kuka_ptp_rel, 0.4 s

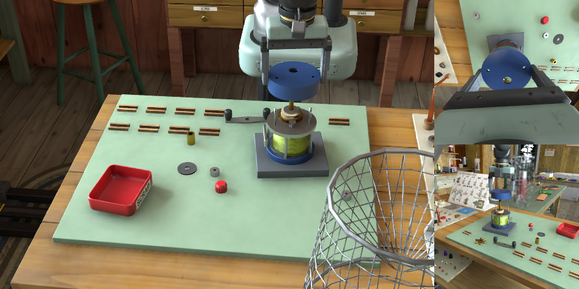R joints 16 29 32 82 -16 74 9, 591 59 215, 0 0 -100, 15 -99 0, 102. Torso joints 436. Base. Camera 1685 81 855, -79 -13 -59, -14 99 -3

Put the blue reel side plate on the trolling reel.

PTP_REL {A1 0.04, A2 0.14, A3 -0.12, A4 0.64, A5 -0.09, A6 -0.75, A7 0.05}
GRIP(92.8)
